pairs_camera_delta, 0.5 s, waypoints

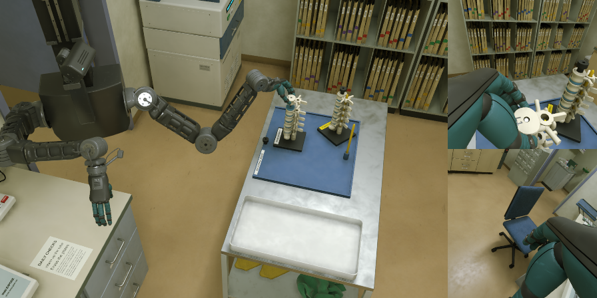R -397 207 1579, 5 71 71, 9 70 -71, 96, tips 15 -12 123, 21 106 124, 4 106 125, -13 107 122. L 298 -229 2044, 59 68 43, -33 69 -65, 37, tips 15 -19 124, 23 -71 125, 6 -71 125, -10 -43 55. Base. Camera 1604, -2 -69 -72

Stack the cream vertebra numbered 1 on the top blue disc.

R: position x=-1 y=+0 z=+0 | L: position x=+1 y=+18 z=+19 rotation rx=+0.0 ry=+0.0 rz=+0.0 grip=-14 thumb thumb_x=+1 thumb_y=-16 thumb_z=-3 index index_x=-1 index_y=+9 index_z=-2 middle middle_x=+0 middle_y=+7 middle_z=-2 ring ring_x=+0 ring_y=+1 ring_z=+1 | base forward=+0 left=+0 turn_left=+0.0
